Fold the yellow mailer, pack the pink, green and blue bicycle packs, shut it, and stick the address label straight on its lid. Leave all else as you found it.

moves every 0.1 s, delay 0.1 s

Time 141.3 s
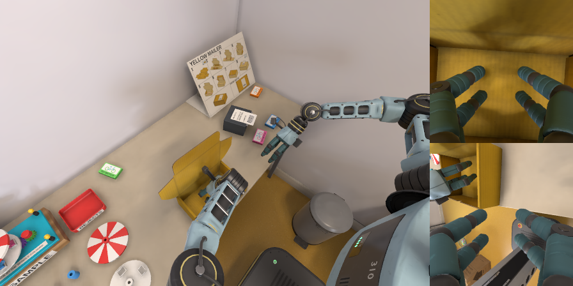C553 R556669363445574461549566556034t518475631i519525631m481525631r481475631e657607363 L499692336469591528567500574039t518528631i519472631m481473632r481527631e492610254

L507500489 B510498500
L508500488 B511498499
L509499487 B511498500
L510499487 B512498500
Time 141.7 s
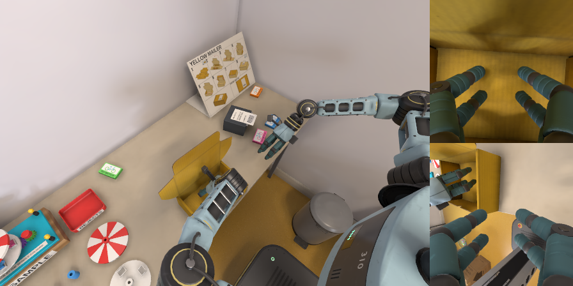C553 R553669367445574461549566556034t518475631i519525631m481525631r481475631e655607366 L498692336469591529568500574039t518528631i519472631m481473632r481527631e488609256

L510499487 B513497500
L511499486 B514497500
L511500486 B514497500
L511500484 B515497500
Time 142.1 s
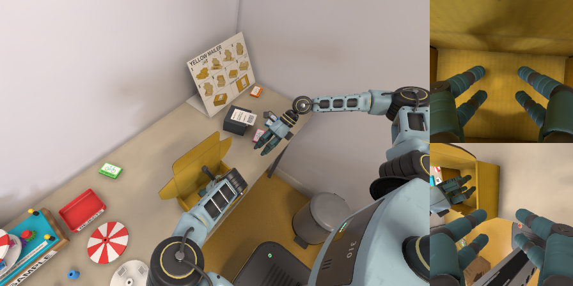C553 R550669371445574461549566556034t518475631i519525631m481525631r481475631e651607371 L498691336469591529568500574039t518528631i519472631m481473632r481527631e484608259

R500499498 L512500483 B516497500
L512500483 B516497500
L512500484 B516497499
L512499483 B516497499
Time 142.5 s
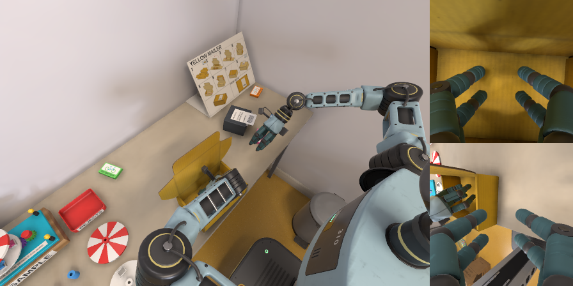C553 R546669376445574461549566556034t518475631i519525631m481525631r481475631e647607376 L498692336469591529568500574039t518528631i519472631m481473632r481527631e478608262

L513499483 B517497500
L513500482e499496498 B517497500
L513500482 B517497500
L514500482 B517496500
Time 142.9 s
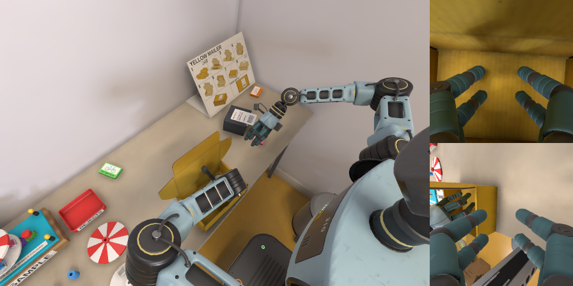C553 R541669383445574461549566556034t518475631i519525631m481525631r481475631e643607382 L498692336469591529568500574039t518528631i519472631m481473632r481527631e473607267

L514499482 B518496500
L514500483 B518497500
L513500483 B517497500
L512500482 B517497500
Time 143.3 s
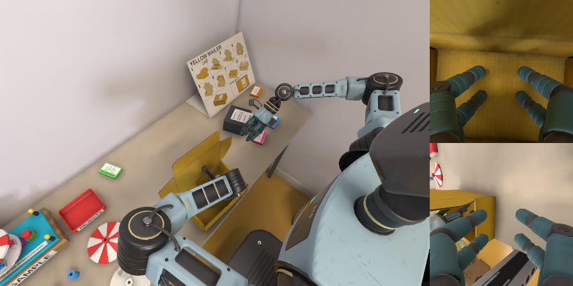C553 R537669388445574461549566556034t518475631i519525631m481525631r481475631e638607388 L498691336469591529568500574039t518528631i519472631m481473632r481527631e468606272

L513499482 B517497500
L513500483 B517497500
L513500483 B516496500
L513500483 B516496499
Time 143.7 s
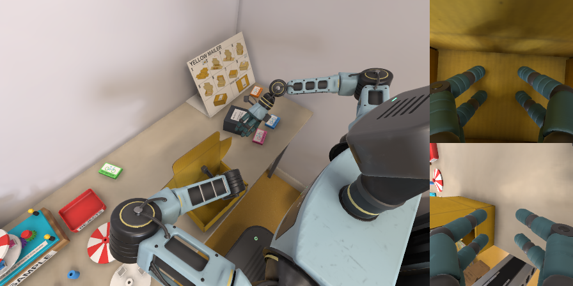C553 R532669394445574461549566556034t518475631i519525631m481525631r481475631e633607394 L498692336469591529568500574039t518528631i519472631m481473632r481527631e463607277

L513499484 B515497499
L512499484 B515498500
L511500484 B514498500
L510500485 B514497500
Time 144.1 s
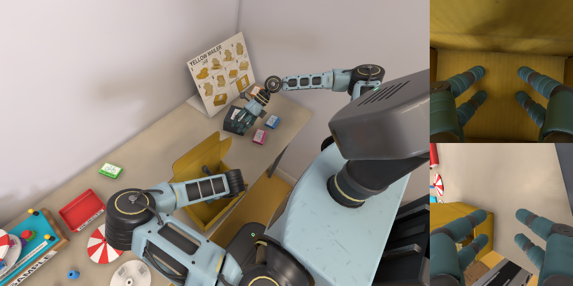C553 R529669399445574461549566556034t518475631i519525631m481525631r481475631e630607399 L498691336469591529568500574039t518528631i519472631m481473632r481527631e459607282

L510500486 B513497500
L510500487 B513497500
L509500488 B512498500
L509500488 B511498500
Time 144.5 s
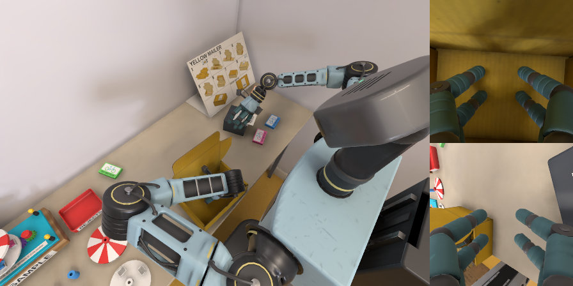C553 R525669404445574461549566556034t518475631i519525631m481525631r481475631e626607404 L498691336469591529568500574039t518528631i519472631m481473632r481527631e455608287

L508500489e502499504 B510498500
L507499489 B509498500
L507499491 B508498500
L506499492 B508499500
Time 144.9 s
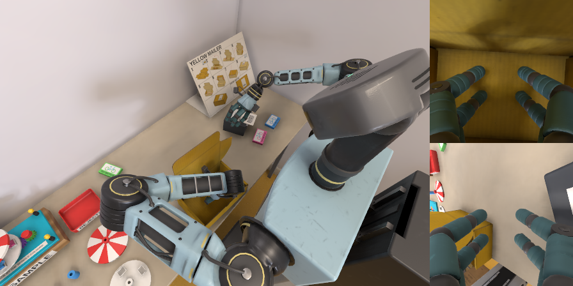C553 R522669408445574461549566556034t518475631i519525631m481525631r481475631e623607407 L498691336469591529568500574039t518528631i519472631m481473632r481527631e453609291

L506500492 B507499500
L504500493 B506499500
L503500494 B504499500
L503500495 B503499500
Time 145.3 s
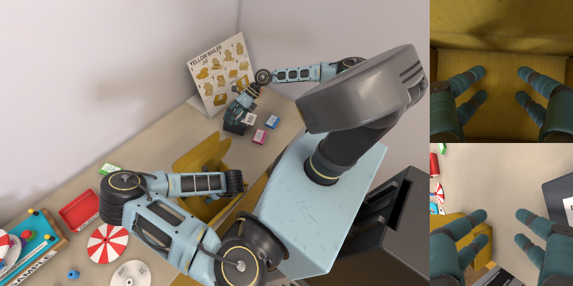C553 R520669410445574461550566556034t518475631i519525631m481525631r481475631e621607409 L498692336469591529568500574039t518528631i519472631m481473632r481527631e452609294

L503500496 B503499500
hold
L501500498
hold
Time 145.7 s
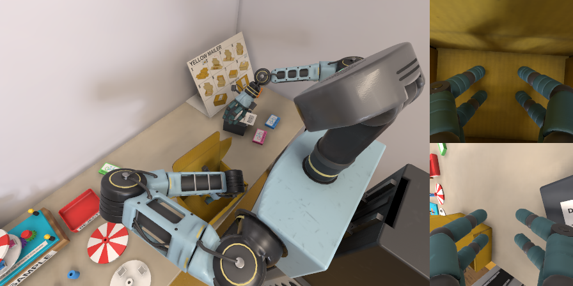C553 R520669411445574461549566556034t518475631i519525631m481525631r481475631e621607411 L498692336469591528568500574039t518528631i519472631m481473632r481527631e451609296

hold
hold
hold
R500499500t500501500i500499500m500499500 L500501499
R502497505497498500500t500503499i500496499m500496499r500504499 L502507497500503500500
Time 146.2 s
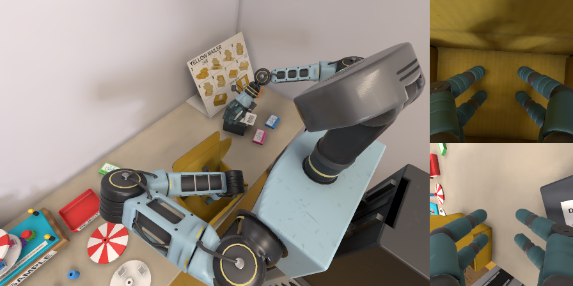C553 R520669411445574461549566556034t518475631i519525631m481525631r481475631e621607411 L499692336469591528568500574039t518528631i519472631m481473632r481527631e451610296

R504495510495497501500t500506498i500491498m500491498r500509498 L503514494500506500500
R504494513494496501500t500499500i500500501m500500501r500501500 L503517495500506500500
R502495513494496501500t500498501i500502501m500502501r500498501 L501516498
R499496512494496500500i500504501 L496510511
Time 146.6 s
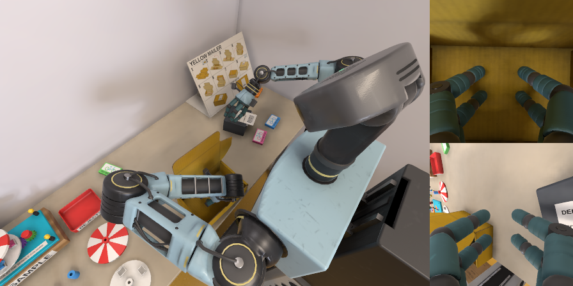C553 R521668414445571456547569554025t518479630i519520630m481520630r481480630e620607411 L499695335470591530571500570039t518528631i519472631m481473632r481527631e451611296

R497498512495497500500 L491507524501499500500
R493499512496497500500 L487507536501498500500m500501500
R491501512496498501500 L485506541502497500500r500503502
R490502511496498501500 L484506542m500503501r500505502
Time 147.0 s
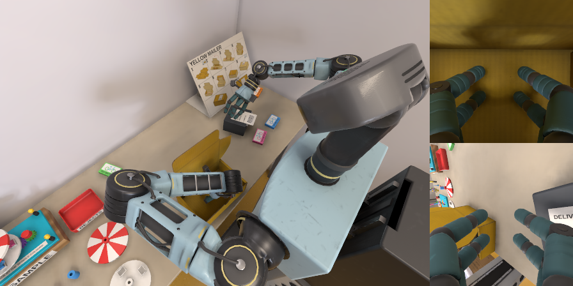C553 R521667417447569450545573552032t518476631i519524631m481524631r481476631e615606413 L498696339470591529572501570039t518528631i519472631m481471631r481524630e452611297

R489502510497498500500 L484506542502497500500r500507503
R486503510497498500500 L484506541m500504501r500509503
R483503512497498500500 L485506541502497500500m500504501r500510503
R481505515496497501500 L485506541m500505501r500511503
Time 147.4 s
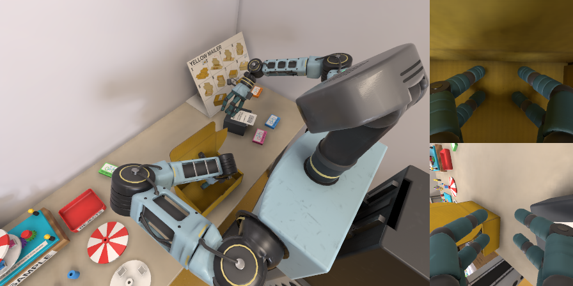C553 R517667422448565445543576550032t518476631i519524631m481524631r481476631e608607416 L494696355469591527569501572039t518528631i519472631m481471631r481522629e455611301

R479505517495497501500 L485506540502498500500r500512503
R478505518495497501500 L486506536502498500500r500512503e510504512
R477505518495497500500 L488506531502498500500m500504501r500512503e511504513
R477506517495497500500 L489507526r500511503
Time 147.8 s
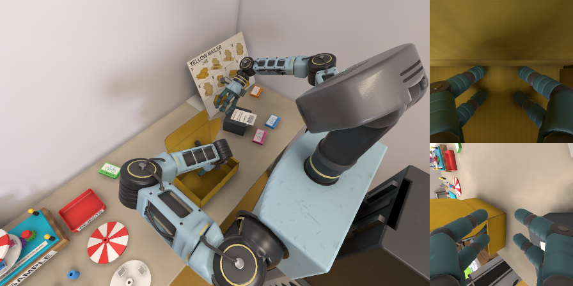C553 R512669426449562440540579547032t518476631i519524631m481524631r481476631e596609418 L490696367469591527568501574039t518528631i519473631m481473631r481524630e458612305

R478505516496497500500 L490507523502498501500r500512503
R485503511497498501500 L492507516
R492502505 L495507509
Lr500512502
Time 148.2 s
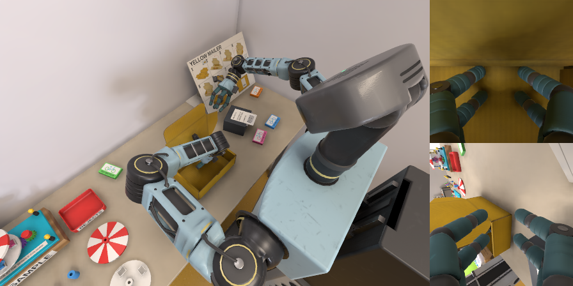C553 R504670433452558434538582544032t518476631i519524631m481524631r481476631e580614417 L487696376469591527566500575038t518528631i519473631m481474631r481526631e461613308

hold
Lm500502501
Lr500512502
Lm500501501
R499500501
Lr500513502
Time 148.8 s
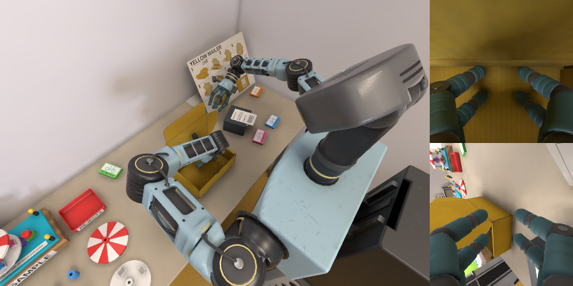C553 R503671433451557434537582543032t518476631i519524631m481524631r481476631e579615417 L487696376469591527566500575038t518528631i519473631m481474631r481526631e461613308

R499501501
Lm500500501
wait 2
R498501492 L499500500
R496502484 L500493496m500499501r500514502
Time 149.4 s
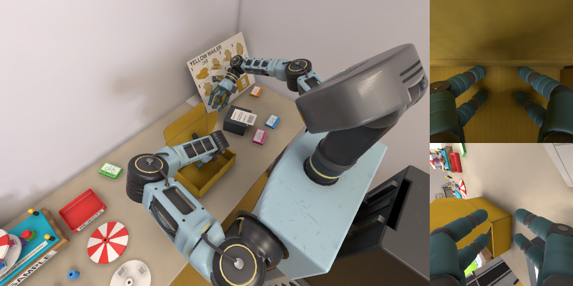C553 R503671433451557434537582543032t518476631i519524631m481524631r481476631e579615417 L487696376469591527566500575038t518528631i519473631m481474631r481526631e461613308

R495502478e513491502 L503492486m500499500
R496500475 L505493475r500504500
R497500473 L506498468r500492499
R496501473 L505503471r500489498
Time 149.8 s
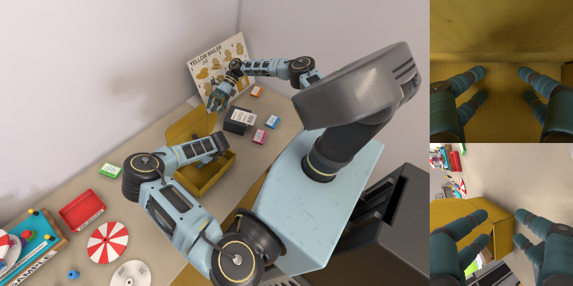C553 R501672428451557434537582543032t518476631i519524631m481524631r481476631e583612418 L488694373468591528566500575038t518528631i519473631m481473632r481539633e459611306

R495502474 L504510480
R496502476 L502514489r500495499
R503501476501501499500 L501512495
R511500475503501498500 Lm500499500r500498500
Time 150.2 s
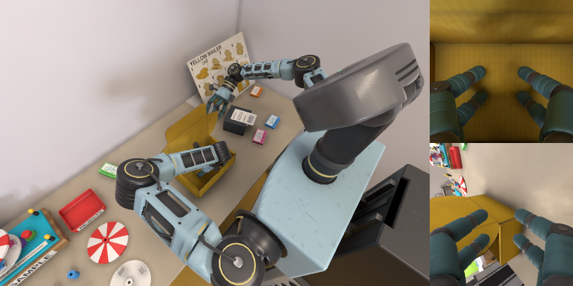C553 R499672419451557434538582543032t518476631i519524631m481524631r481476631e587611418 L489696365468590528566500575038t518528631i519473631m481474631r481529631e457611304

R520499471508505498500
R524497466512508498500
R520496459515511500500 Lm500499501r500497501
R514495454515512502500
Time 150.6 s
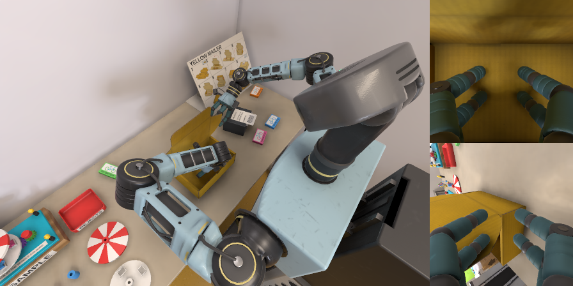C553 R505673410449564442542577548032t518476631i519524631m481524631r481477631e599608418 L489696365468590528566500575038t518528631i519473631m481473630r481529631e456611303

R509499451512511504500r500496501 Lr500497501
R507502453509509505500e525501493 Lr500497501
R500505459507508506500r500494502e513506496 Lm500499502e502504502
R490505465506509507500r500494502e500506501 Lr500496501
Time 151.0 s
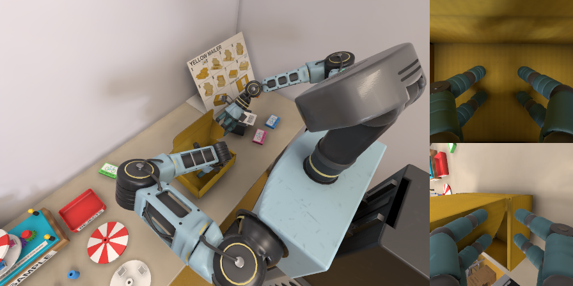C553 R509673395440570460547570553032t518476631i519524631m481524631r481479630e612605414 L489696365468591528566500575038t518528631i519473631m481473630r481528631e456612303

R477505474506510508500r500497501e484505505 Le502504502
R467504482506509508500t500495501r500500499 Lr500496501
R467502493505507507500t500494501r500501499
R473500501503505505500t500494501
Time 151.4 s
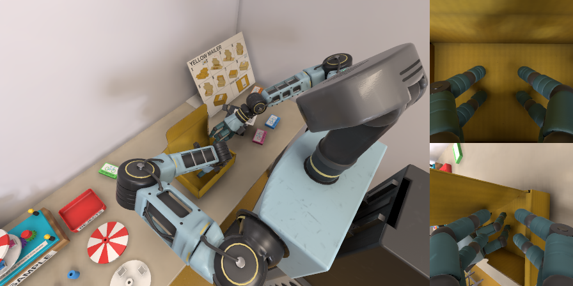C553 R503675386431567473548570553029t518479630i519524631m481524631r481474632e609607415 L489696365468591528566500575038t518528631i519473631m481473631r481528631e456611303

R484500504r500501500 Lr500495500
R495500503500501501500
R511500498499498498500
R527499495497495496500e524496495 Lr500494500
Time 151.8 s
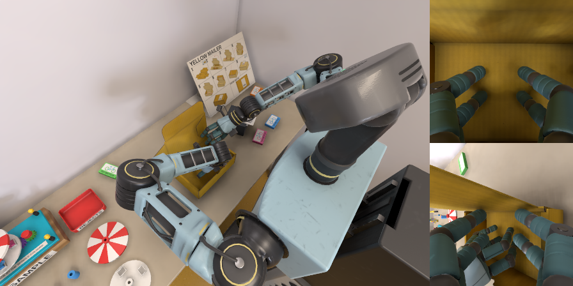C553 R496675387427565478547571553034t518474631i519524631m481524631r481475631e604608417 L489696365468591528566500575038t518528631i519473631m481473631r481528631e456611303

R538497498496492492500t501500500e534498491
R541494503495490490500t501501500
R539492507496488487500t501502500
R536491508499489484500t500502500 Lr500494500
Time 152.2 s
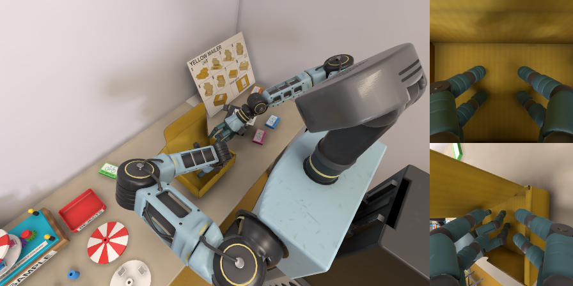C553 R507674387434569470548569554035t519473631i519524631m481524631r481476631e613608414 L489696365468591528566500575038t518528631i519473631m481473631r481528631e456611303

R534491509503489481500 Lr500494500
R531492508505491481500
R522494506504493486500
Lr500493500
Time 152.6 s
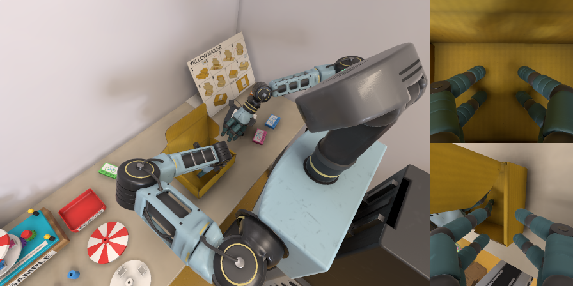C553 R518671389450579464553561560033t519475631i519524631m481524631r481476631e619607411 L489696365468591528566500575038t518528631i519473631m481473631r481528631e456611303

hold
Lr500493499
hold
hold
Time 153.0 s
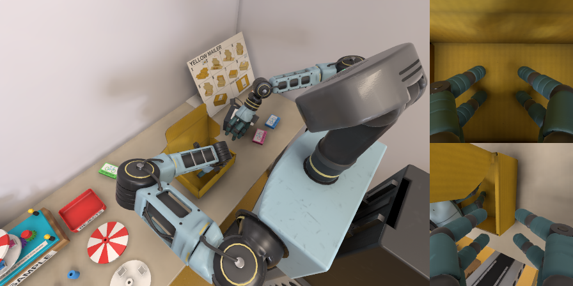C553 R523670390459584464555554563033t519475631i519524631m481524631r481476631e619606411 L489696365468591528566500575038t518528631i519473631m481473631r481528631e456611303

hold
R500500498
R499500497 Lr500492499
hold
hold
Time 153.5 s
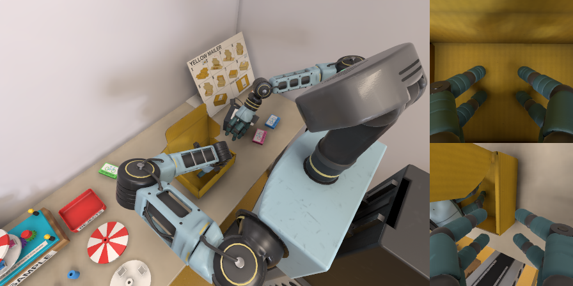C553 R523671390459584464555554563033t519475631i519524631m481524631r481476631e619606411 L489696365468591528566500575038t518528631i519473631m481473631r481528631e457611303

hold
R507500503502499497500t500495500i500506500m500506500r500494500 L500494496t500506500i500494500m500492501r500498500
R514500506504497494500t500483500i500518500m500518500r500482500 L500479495501500501500t500518500i500482500m500478500r500513501
R519499508506495491500t500472500i500529500m500529500r500471500 L500462492503499502500t500521500i500478500m500469499r500522501
R521499508507494491500t500465500i500536500m500536500r500464500 L499452486503498503500m500482499r500521500
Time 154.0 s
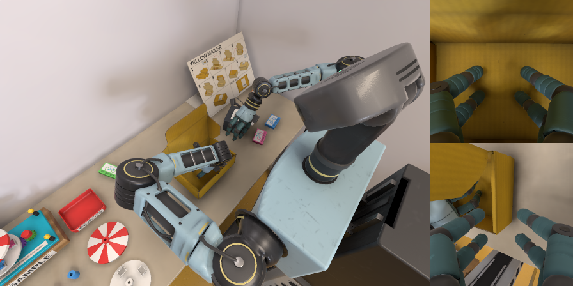C553 R525671391462585465556552565045t519469632i519530631m481529631r481470631e620606411 L489694364468591528566500575051t518534632i519467631m481466632r481528631e456610303

R521499508507494491500t500476499 L494453477501495502500m500494499r500513499
R520500509507495491500t500487499m500516499 L487460469499493499500m500502500
R519500509507495490500 L479472461497490497500
R519500509507495490500 L472482456497488495500e481485454
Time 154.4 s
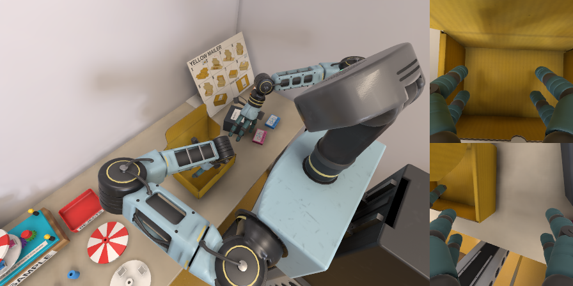C553 R532671394473591469556540572112t519436631i519564632m481564632r481436632e622606410 L487678358465589528562500578082t518549631i519451631m481449631r481548631e452601296

R520500508507495491500m500501500 L467491451496486495500
R521501508507494492500 L463495448496485494500
R521502509507494492500 L460498448496486495500
R520502509507494493500 L457500450497486496500
